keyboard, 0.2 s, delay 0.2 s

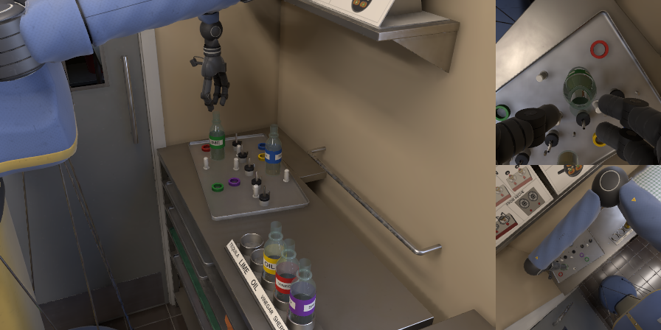R -122 685 1630, 1 100 0, 42 -1 91, 37, tips 0 -30 177, 15 29 178, -15 29 178. Base. Camera 919, 0 50 86, 100 0 0

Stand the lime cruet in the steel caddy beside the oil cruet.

> f17 s1 x5 thumb 0 4 0 index 0 -4 0 middle 0 -4 0
